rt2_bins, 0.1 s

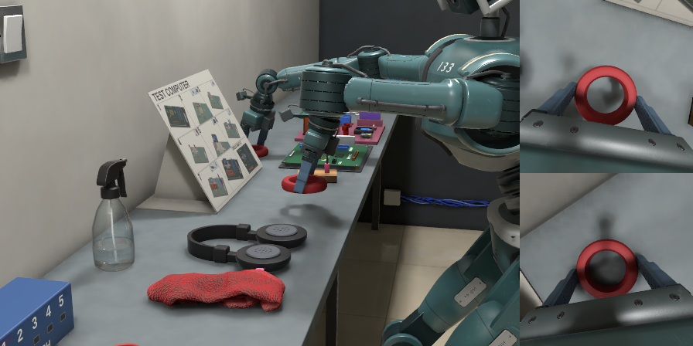R 576 -548 19, 26 -13 -96, -43 -90 1, 99. L 402 -32 68, 29 -4 -96, -15 -99 0, 99. Base. Camera 348 1564 510, 9 -96 -26, -100 -9 -1

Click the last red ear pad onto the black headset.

0 128 128 138 128 128 128 70 131 143 135 128 128 128 70 128 128 128
